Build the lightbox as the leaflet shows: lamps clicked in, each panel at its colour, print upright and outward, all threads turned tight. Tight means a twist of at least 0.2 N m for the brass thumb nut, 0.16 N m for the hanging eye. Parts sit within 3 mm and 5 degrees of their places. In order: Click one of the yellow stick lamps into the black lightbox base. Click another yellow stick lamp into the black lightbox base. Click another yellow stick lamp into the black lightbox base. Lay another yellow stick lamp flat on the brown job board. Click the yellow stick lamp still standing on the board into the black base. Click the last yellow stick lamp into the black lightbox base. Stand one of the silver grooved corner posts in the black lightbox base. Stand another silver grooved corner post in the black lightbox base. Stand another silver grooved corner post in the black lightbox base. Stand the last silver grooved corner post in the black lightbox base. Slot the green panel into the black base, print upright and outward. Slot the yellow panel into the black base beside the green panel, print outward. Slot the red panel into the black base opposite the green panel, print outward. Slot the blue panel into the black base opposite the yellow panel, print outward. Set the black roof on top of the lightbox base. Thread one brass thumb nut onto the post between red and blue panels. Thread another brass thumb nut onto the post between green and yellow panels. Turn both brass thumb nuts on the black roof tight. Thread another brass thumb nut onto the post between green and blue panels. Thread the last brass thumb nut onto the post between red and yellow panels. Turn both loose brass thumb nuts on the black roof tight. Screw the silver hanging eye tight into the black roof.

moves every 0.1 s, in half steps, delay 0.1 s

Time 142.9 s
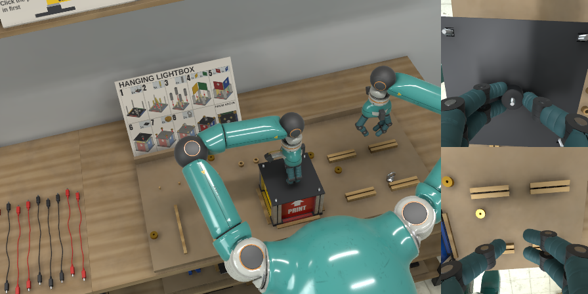C551 R596834530501600500598499522019t500481645i512518646m488518646e659794496 L530847501501600499479501598016t500517645i512484646m488484646e458784477

R438546519500470500500 Lt500501500i500498500m500498500
R423556524502462501500 L498500499t500503500i500497500m500497500
R416564524500456500500 L493480500497502501500t500504500i500496500m500496500
R413566525500454500500 L479460499t500508500i500492500m500491500
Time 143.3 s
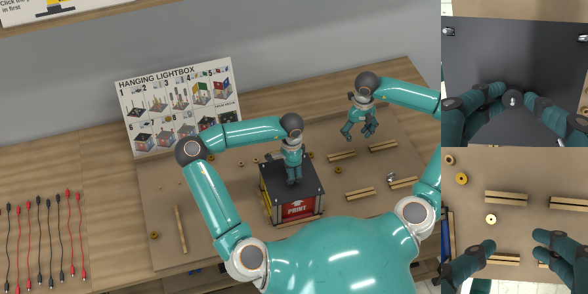C551 R582845534501600500589499545044t500469645i512529647m488530646e647797506 L530846500501600499478501598021t500520645i512481646m488481647e458784477

R411566524502454501500 L441462497500500500500t500508500m500490499
R412564522501456503500 L398478495i500494500m500493500
R414564523500456500500e423528535 L378488494502500501500m500497500
R421560523502460501500 L375490495
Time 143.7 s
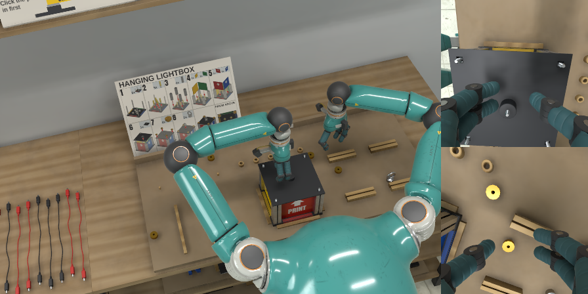C551 R563859540500600500569500572045t500469645i512530647m488530646e631804515 L514840500501600499478501598037t500527645i512474647m488472646e444784466

R439546517502468501500 L376490493m500501500e422512420
R459532510502478501500 L376490493e433512418
R478516506502488501500 L376488493502500501500
L378488494
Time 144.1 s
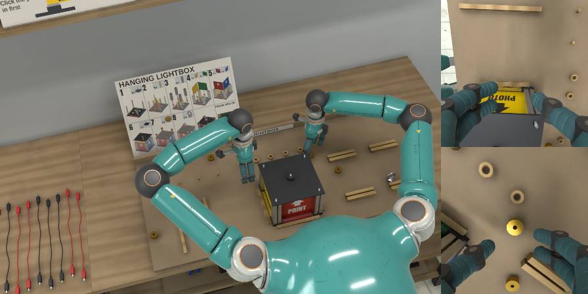C551 R551868543500600500552500585045t500469645i512530647m488530646e621808518 L487837499501600500479500598038t500528645i512473647m488473647e428788449

L379488495
L385492494501500503500
L410494495
L437494497
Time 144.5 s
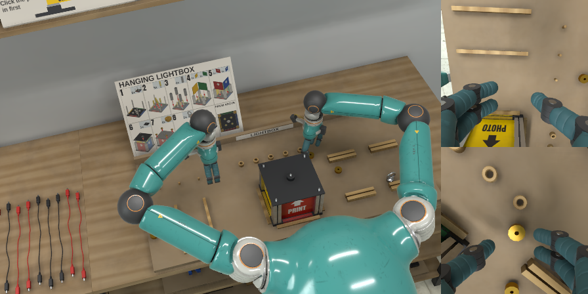C551 R551868543500600500552500586045t500469645i512530647m488530646e622808518 L462835498500600501478499598038t500528645i512473647m488473647e421792435

L468496499
L490500501
hold
L500500500
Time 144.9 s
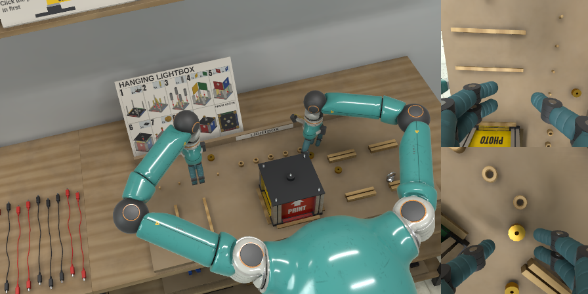C551 R551868543500600500552500586045t500469645i512530647m488530646e622808518 L455835498500600501479499598038t500528645i512473647m488473647e420793434

R499502502t500503500i500496500m500497500
R499512502t500504500i500495500m500496500
R501526503
R501534503498500499500t500504500i500496500m500496500
R502534501t500501500i500499500m500499500
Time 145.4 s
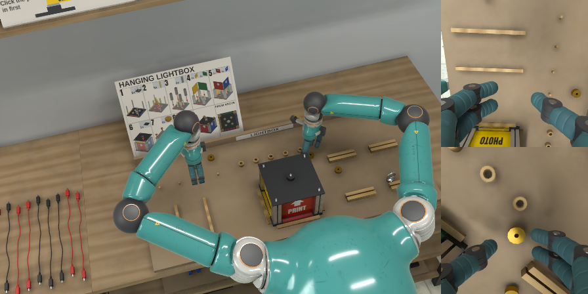C551 R551872544500600500552500586037t500472645i512526646m488527646e621811519 L455835498500600501478499598038t500528645i512473647m488473647e420793434

R500528500t500508498i500494498m500494499
R500522500t500501500i500499500m500499500
R500514500t500508498i500494499m500494499
Rt500498501i500502501m500500501
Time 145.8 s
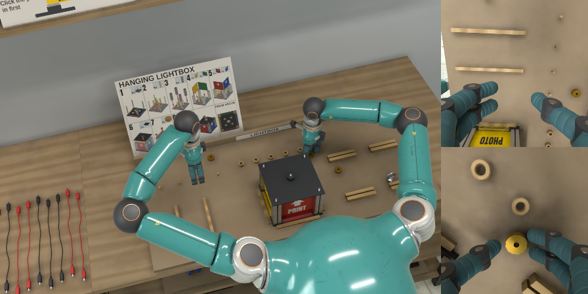C551 R551877544500600500552500586029t500477644i512522646m488523646e621813519 L455835498500600501478499598038t500528645i512473647m488473647e420792434

Rt500503500i500498500m500498500
Rt500497502i500503501m500502501
Rt500502501i500497500m500497500
Rt500503501i500496501m500496501
Rt500505500
Rt500504500i500496500m500495500
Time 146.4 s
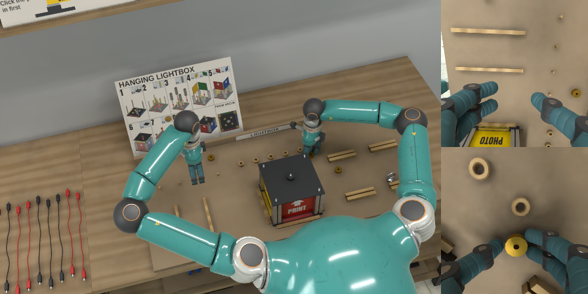C551 R551878544500600500552500586022t500480646i512519647m488520647e621813519 L455835498500600501479499598038t500528645i512473647m488473647e420792434

Rt500503499m500497499
Rt500507498i500494498m500494498
R500498500i500495498m500495498
R500492500500498500500
